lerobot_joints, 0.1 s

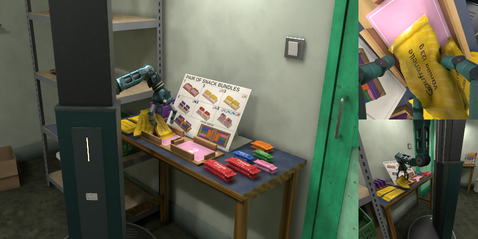R joints 50 -8 111 -32 -80 -125, 225 -261 83, 2 1 -100, 28 96 1, 82, tips 0 -51 152, 43 25 153, -42 24 153. Torso joints 777. Base. Camera -1533 -385 730, 94 2 -34, 2 -100 1
{"j1.pos": 50.4, "j2.pos": -7.6, "j3.pos": 110.8, "j4.pos": -31.9, "j5.pos": -79.7, "j6.pos": -124.6, "grip.pos": 56, "thumb_x.pos": 0.0, "thumb_y.pos": -50.7, "thumb_z.pos": 152.5, "index_x.pos": 42.7, "index_y.pos": 24.7, "index_z.pos": 152.7, "middle_x.pos": -41.7, "middle_y.pos": 24.1, "middle_z.pos": 152.6, "t1.pos": 777.3, "forward.pos": 0.0, "left.pos": 0.0, "turn_left.pos": 0.0}

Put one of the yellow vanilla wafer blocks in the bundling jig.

{"j1.pos": 54.9, "j2.pos": -8.3, "j3.pos": 111.4, "j4.pos": -30.7, "j5.pos": -77.1, "j6.pos": -129.0, "grip.pos": 70, "thumb_x.pos": 0.0, "thumb_y.pos": -56.2, "thumb_z.pos": 152.5, "index_x.pos": 52.9, "index_y.pos": 30.2, "index_z.pos": 151.7, "middle_x.pos": -54.7, "middle_y.pos": 31.3, "middle_z.pos": 151.4, "t1.pos": 777.4, "forward.pos": 0.2, "left.pos": 0.0, "turn_left.pos": 0.0}
